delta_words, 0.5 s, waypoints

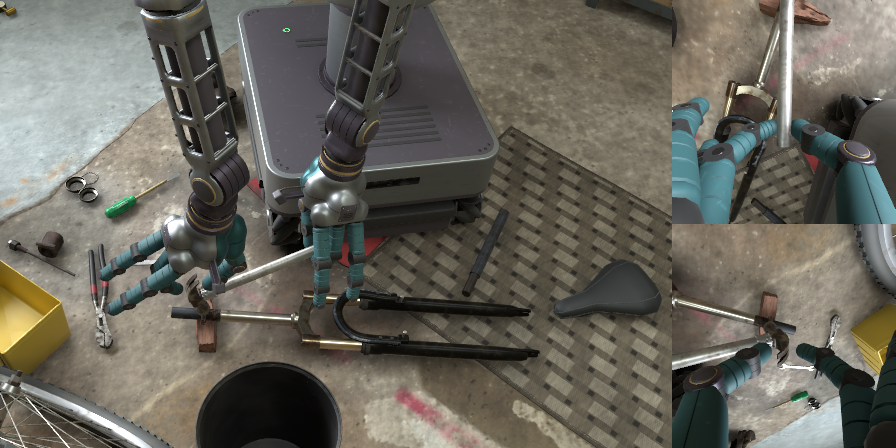R -202 1212 854, -21 98 7, -92 -17 -34, 38, tips 0 -34 232, 37 161 209, 0 32 234, -37 164 206. L 40 1209 953, -15 99 -6, -37 0 93, 14, tips 0 23 231, 37 -125 232, 0 -19 234, -37 -124 232. Camera 1402, 5 76 65, 100 -7 0

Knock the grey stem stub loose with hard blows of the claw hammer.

R right 10 up 26 cw 1 open 4t500498500i500504496m500502500r500500500 L right 0 tipaway 0 close 13t500483493i500500500m500527488r500500500
